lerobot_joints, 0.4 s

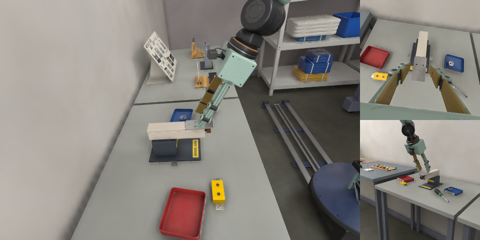R joints -11 39 114 61 -6 -51, 881 128 171, 50 0 -87, 0 -100 -1, 71. Torso joints 156. Camera 882 706 570, 11 -80 -58, -99 -6 -11
{"j1.pos": -10.5, "j2.pos": 38.7, "j3.pos": 114.5, "j4.pos": 60.5, "j5.pos": -5.8, "j6.pos": -51.0, "grip.pos": 40, "t1.pos": 155.9}

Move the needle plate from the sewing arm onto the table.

{"j1.pos": -10.8, "j2.pos": 40.1, "j3.pos": 114.7, "j4.pos": 52.1, "j5.pos": -7.1, "j6.pos": -42.4, "grip.pos": 40, "t1.pos": 155.8}
